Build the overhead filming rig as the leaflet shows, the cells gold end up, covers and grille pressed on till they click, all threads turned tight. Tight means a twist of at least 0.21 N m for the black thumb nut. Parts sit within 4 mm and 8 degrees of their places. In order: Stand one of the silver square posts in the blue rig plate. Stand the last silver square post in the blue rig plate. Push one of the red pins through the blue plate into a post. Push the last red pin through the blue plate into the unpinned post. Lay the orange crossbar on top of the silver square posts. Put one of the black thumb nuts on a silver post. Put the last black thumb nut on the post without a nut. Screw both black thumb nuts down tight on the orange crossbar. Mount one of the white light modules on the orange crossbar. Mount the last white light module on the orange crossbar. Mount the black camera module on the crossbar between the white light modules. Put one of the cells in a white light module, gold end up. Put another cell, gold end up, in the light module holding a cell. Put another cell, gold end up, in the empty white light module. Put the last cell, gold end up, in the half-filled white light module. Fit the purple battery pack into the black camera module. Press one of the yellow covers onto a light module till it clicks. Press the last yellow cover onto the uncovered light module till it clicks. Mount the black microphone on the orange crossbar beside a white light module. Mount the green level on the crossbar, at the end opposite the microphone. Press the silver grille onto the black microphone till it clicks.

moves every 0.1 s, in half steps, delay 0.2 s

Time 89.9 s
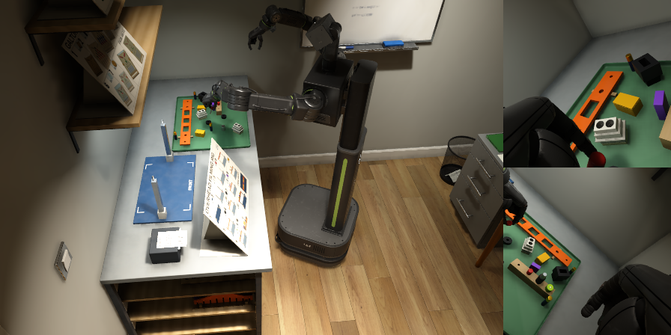C544 R503765759500600500400500496018t513518604i513561606m505536562r491534555l482533550e589752788 L444816694504599512587502451005t513473604i513450606m506462553r492465547l482465543e485746611

L470518386433560516500e501514467
L469522383432560514500e502514469
L465528380434562514500e502522464
L463532376434562514500e503524462
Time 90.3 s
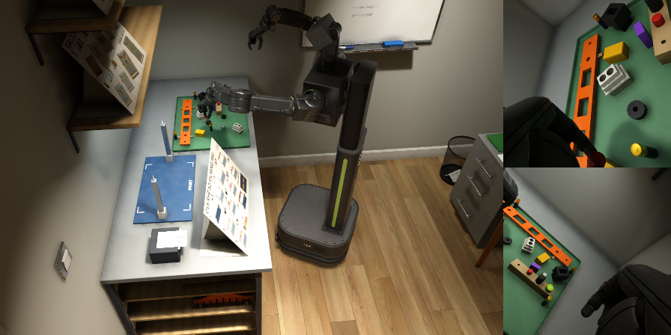C544 R503765759500600500400500496018t513518604i513561606m505536562r491534555l482533550e589752788 L439818676492597475568487428005t513473604i513450606m506462553r492465547l482465543e486745606

L459536372438564512500e503536453
L458540370439564511500e506538449
L455544371443562510500e507542451
L451546373445562509500e507546456
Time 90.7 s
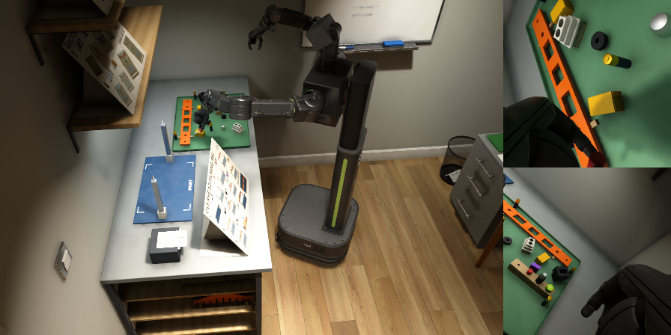C544 R503765759500600500400500496018t513518604i513561606m505536562r491534555l482533550e589752788 L432822656472582449542463417005t513473604i513450606m506462553r492465547l482465543e487749599

L447550383450558506500e505542467
L444550396456554504500e505540476
L442548418464544503500e500544491
L444542442472534501500
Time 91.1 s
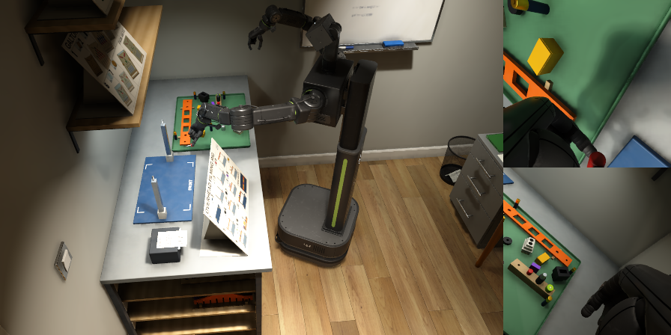C544 R503765759500600500400500496018t513518604i513561606m505536562r491534555l482533550e589752788 L423830636451564441517440421005t513473604i513450606m506462553r492465547l482465543e488755591

L448528466
L456514484
L472504495498504501500
hold
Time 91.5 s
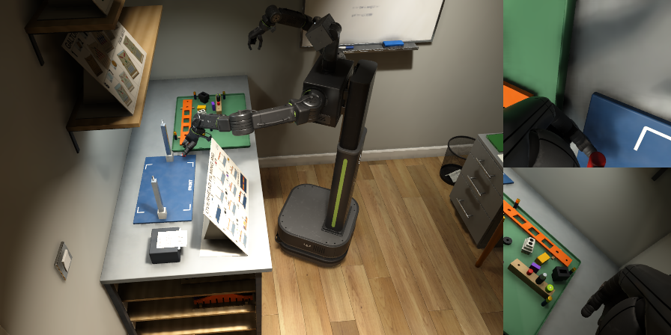C544 R503765759500600500400500496018t513518604i513561606m505536562r491534555l482533550e589752788 L413836626440555442504429429005t513473604i513450606m506462553r492465547l482465543e488761591

hold
hold
hold
L500496500499498498500
L500496500500496496500
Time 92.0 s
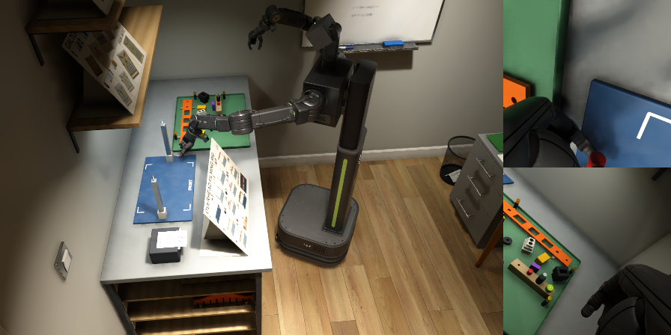C544 R503765759500600500400500496018t513518604i513561606m505536562r491534555l482533550e589752788 L410836626439555442503429429005t513473604i513450606m506462553r492465547l482465543e487763593

L496494500
L493496499
L493496499500498500500
L493498499
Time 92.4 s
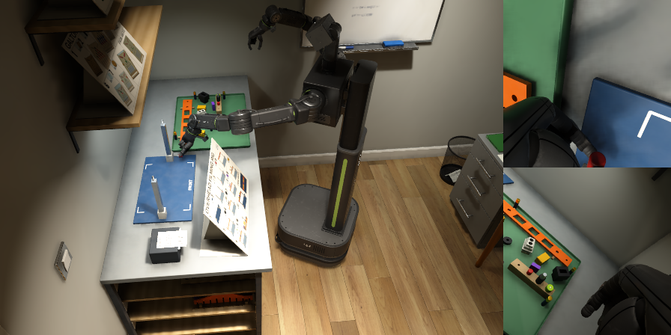C544 R503765759500600500400500496018t513518604i513561606m505536562r491534555l482533550e589752788 L410836626441556441503429429005t513473604i513450606m506462553r492465547l482465543e487763594

L494498501
L494498501
hold
hold
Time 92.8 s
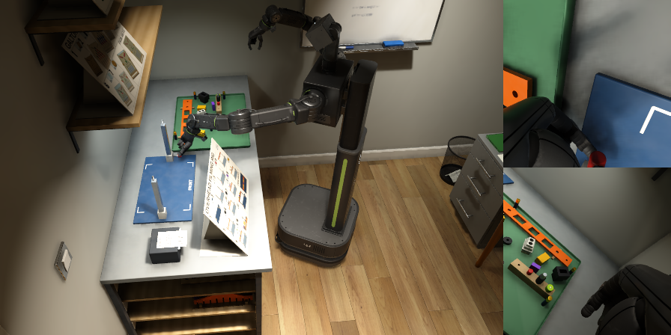C544 R503765759500600500400500496018t513518604i513561606m505536562r491534555l482533550e589752788 L409836626442556441503429430005t514473604i513450606m506462553r492465547l482465543e486763595

hold
L503500497
L509500496
L514500496t498490497r499499500
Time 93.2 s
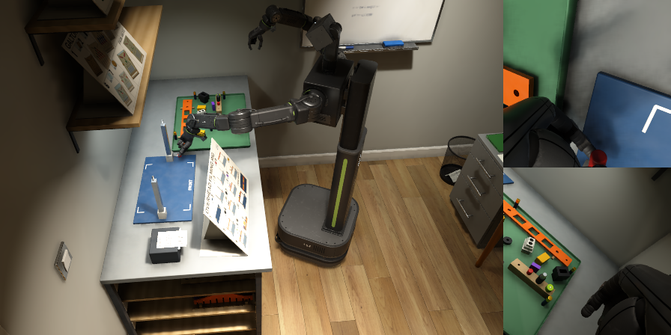C544 R503765759500600500400500496018t513518604i513561606m505536562r491534555l482533550e589752788 L408836626442556441503429430004t515473604i513450606m506462553r492465547l482465543e486764596

L516498497
L515498500
hold
hold
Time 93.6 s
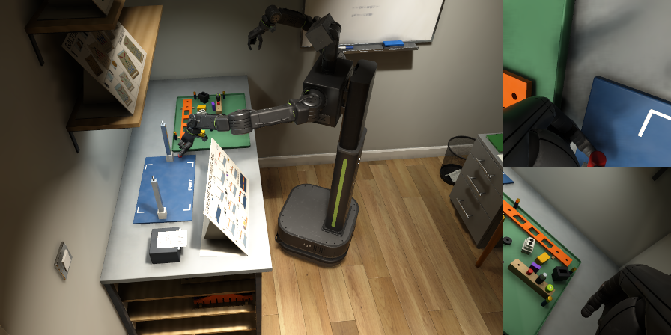C544 R502765759500600500400500496018t513518604i513561606m505536562r491534555l482533550e589752788 L410836626442556441503429430004t513473604i513450606m506462553r491464547l482465543e487763594

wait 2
L499498498500502500500
L499498498501504502500
L496498500
L493498499
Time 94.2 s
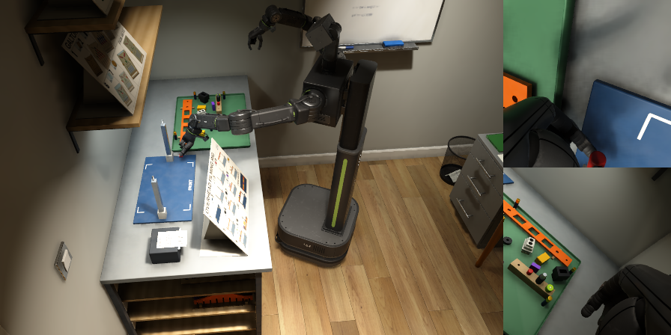C544 R503765759500600500400500496018t513518604i513561606m505536562r491534555l482533550e589752788 L411836626442556441503429430004t513473604i513450606m506462553r491464547l482465543e487763593

L493498499500502500500
L493498499
L493498499
L493498499
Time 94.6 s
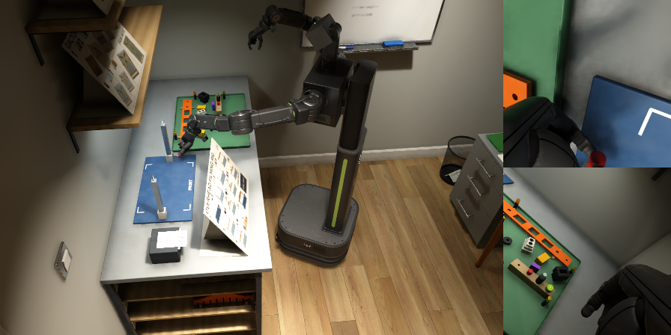C544 R503765759500600500400500496018t513518604i513561606m505536562r491534555l482533550e589752788 L409836626440556442503429429004t513473604i513450606m506462553r491464547l482465543e487763594

hold
hold
hold
hold
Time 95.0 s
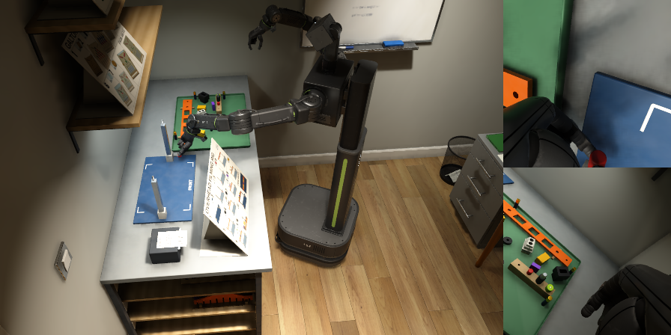C544 R503765759500600500400500496018t513518604i513561606m505536562r491534555l482533550e589752788 L409836626440556442502429429004t514473604i513450606m506462553r491464547l482465543e487764595

hold
hold
L504500498
L510500498
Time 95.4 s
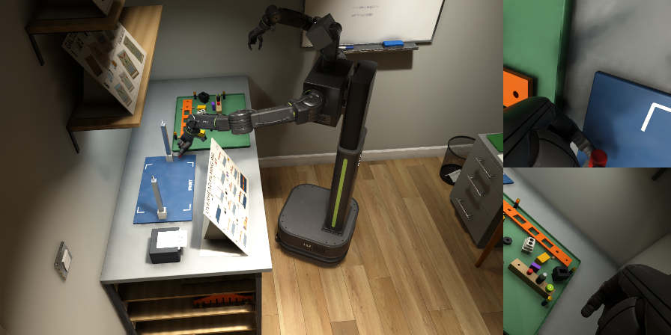C544 R503765759500600500400500496018t513518604i513561606m505536562r491534555l482533550e589752788 L408836626440556442502429429004t514473604i514450606m506462553r491464547l482465543e486764595

L514500498
L519498498
hold
hold
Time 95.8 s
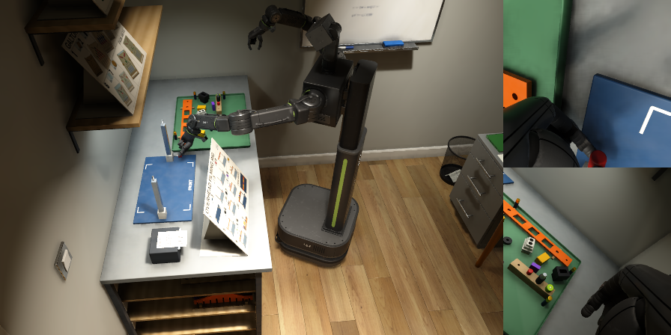C544 R502765759500600500400500496018t513518604i513561606m505536562r491534555l482533550e589752788 L409836626440556442502429429004t513473604i513450606m506462553r491464547l482465543e487764594

hold
hold
L502500499500502504500
L499498498499504507500
L497498499
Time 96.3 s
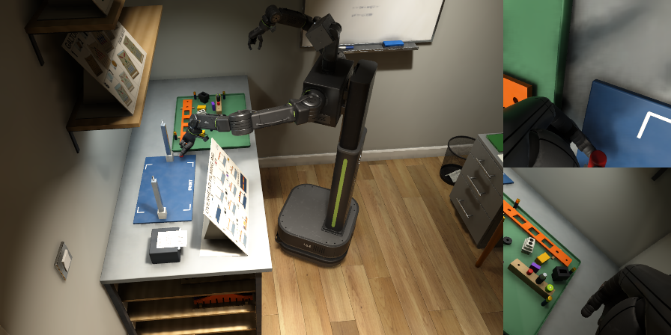C544 R503765759500600500400500496018t513518604i513561606m505536562r491534555l482533550e589752788 L411836626440556442502429429004t513473604i513450606m506462553r491464547l482465543e487763593

L496498500500502504500
L496498500
L497498499
L497498499
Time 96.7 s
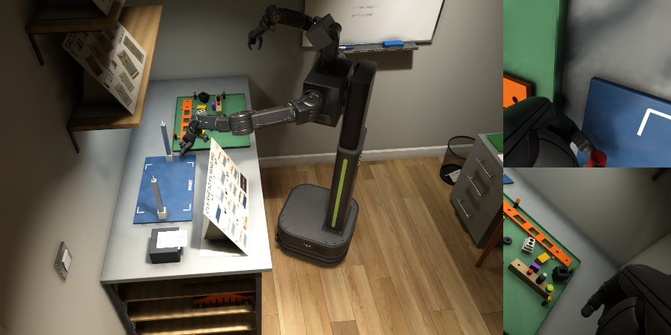C544 R503765759500600500400500496018t513518604i513561606m505536562r491534555l482533550e589752788 L410836626438554443503429430004t513473604i513450606m506462553r491464547l482465543e487763592

L495498498
L493498499
L493498499
hold
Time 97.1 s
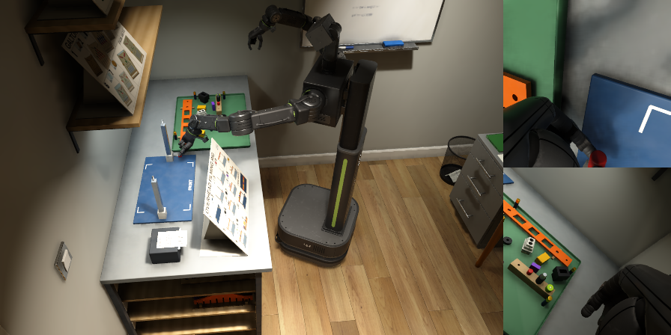C544 R503765759500600500400500496018t513518604i513561606m505536562r491534555l482533550e589752788 L409836626437553443503429430004t513473604i513450606m506462553r491464547l482465543e487763593

hold
hold
hold
L499498498
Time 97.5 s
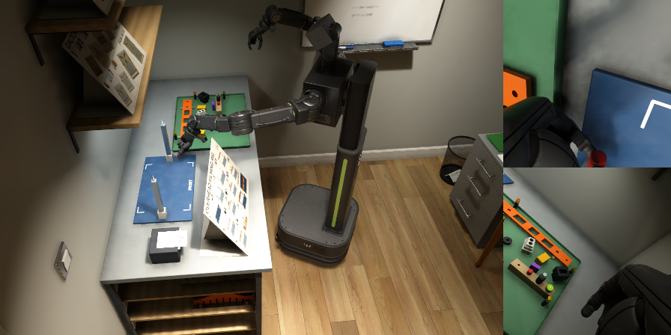C544 R503765759500600500400500496018t513518604i513561606m505536562r491534555l482533550e589752788 L408836626437553443503429430004t513473604i513450606m506462553r491464547l482465543e487764593

L495498498
L490498498
L488498498
L487498499
L487498499
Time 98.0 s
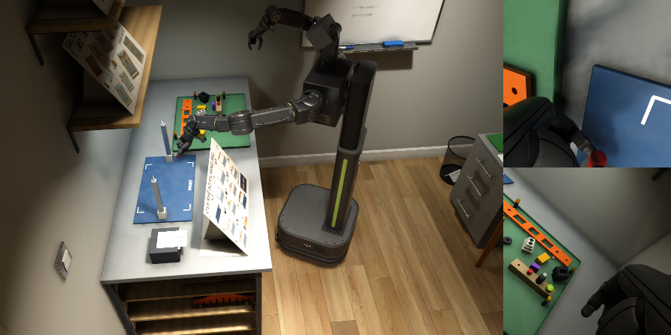C544 R503765759500600500400500496018t513518604i513561606m505536562r491534555l482533550e589752788 L407836626437553443503429430004t513473604i513450606m506462553r491464547l482465543e487764594

L487498499
L487498499
L488498498
hold
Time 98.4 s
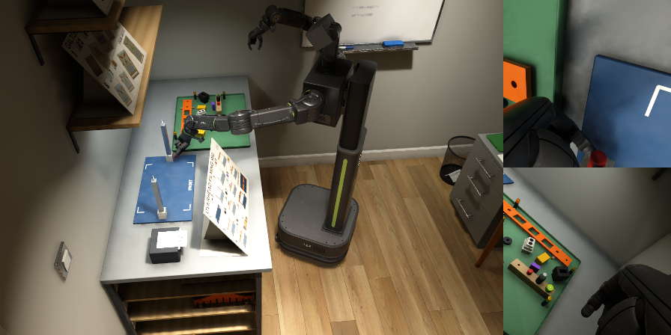C544 R503765759500600500400500496018t513518604i513561606m505536562r491534555l482533550e589752788 L404836626438553443503429430004t513473604i513450606m506462553r491464547l482465543e486765596

hold
hold
hold
L502500499500502500500t501494499i501507498
Lt500499500i500501500
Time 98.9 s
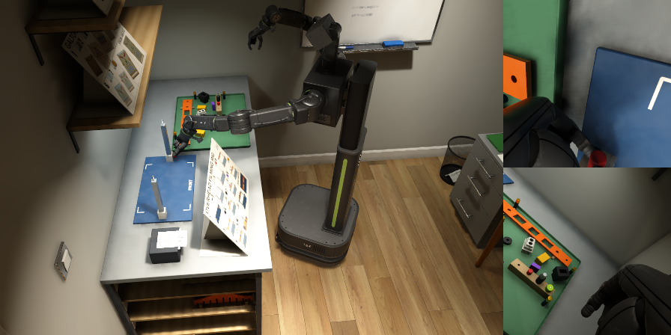C544 R503765759500600500400500496018t513518604i513561606m505536562r491534555l482533550e589752788 L403836626437553443503429430004t513473604i513450606m506462553r491464547l482465543e486766597

Lt500501500i500499500
L502498499t500501500i500499500
Lt500502500i500498500
L505496502t500502500i500497500
